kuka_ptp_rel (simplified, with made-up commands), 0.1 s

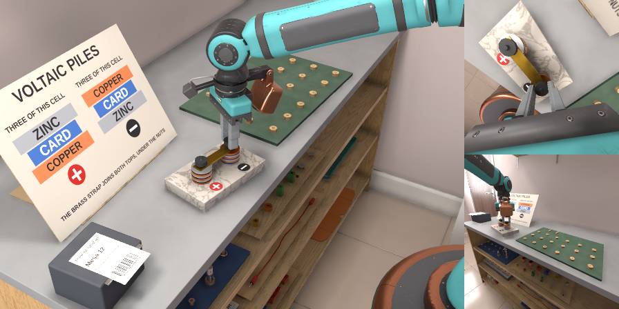R joints -36 4 105 0 70 142, 565 371 83, 0 0 -100, 96 -28 0, 25. Camera -182 1039 775, 60 -54 -59, -67 -75 1

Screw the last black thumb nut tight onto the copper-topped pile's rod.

PTP_REL {A1 -0.01, A2 -0.01, A3 0.01, A4 0.00, A5 -0.01, A6 1.71}
GRIP(0.0)
